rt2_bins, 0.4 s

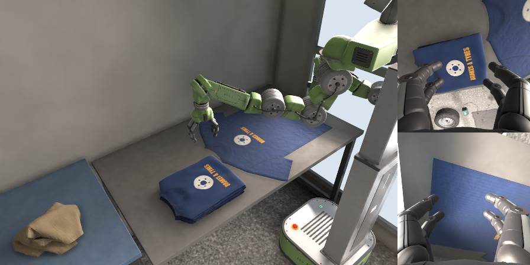R 322 -88 180, 0 0 -100, -27 96 0, 85, tips 18 -53 147, 18 48 147, -18 48 147, -18 -48 147. L 410 601 264, 0 1 -100, -27 -96 -1, 85, tips 18 53 147, 18 -48 147, -18 -48 147, -18 48 147. Base. Camera -497 1207 1106, 67 -43 -60, -58 -81 -6

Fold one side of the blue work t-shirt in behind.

0 134 111 114 129 129 172 147 128 138 127 128 107 126 128 107 126 128 149 126 121 94 102 128 129 84 149 128 118 127 128 148 126 128 148 126 128 108 126 128 128 128
